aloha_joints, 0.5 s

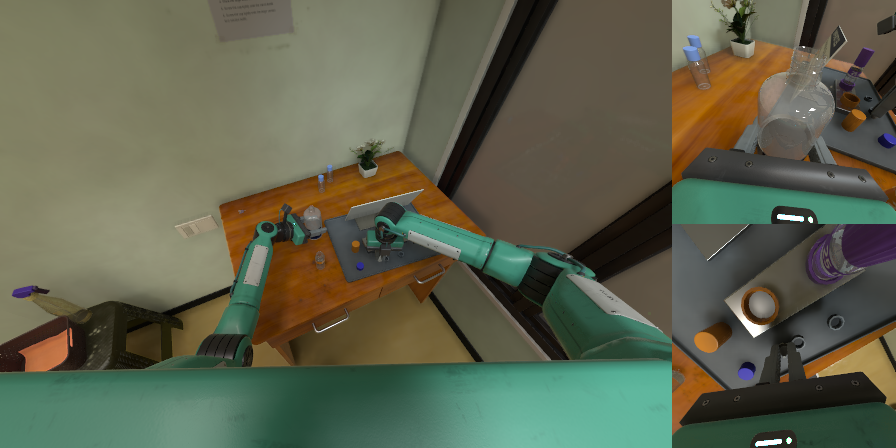R joints 47 31 -74 86 -125 80 57, 569 -164 30, 0 0 -100, -7 -100 0, 11. L joints 20 -2 -2 64 66 -56 98, 699 53 49, 49 -79 -37, -85 -53 0, 59. Torso joints 725. Base. Head -1 52. Camera 131 -2 776, 62 -1 -79, -2 -100 0
[0.356, -0.038, -0.029, 1.117, 1.157, -0.978, 1.707, 0.54, 0.826, 0.544, -1.291, 1.497, -2.189, 1.395, 0.990, 0.10, 0.725, 0.000, 0.000, 0.000, -0.019, 0.903]

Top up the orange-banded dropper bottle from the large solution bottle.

[0.363, -0.041, -0.024, 1.081, 1.170, -0.970, 1.675, 0.49, 0.826, 0.543, -1.291, 1.493, -2.188, 1.395, 0.988, 0.07, 0.725, 0.000, 0.000, 0.000, -0.019, 0.902]
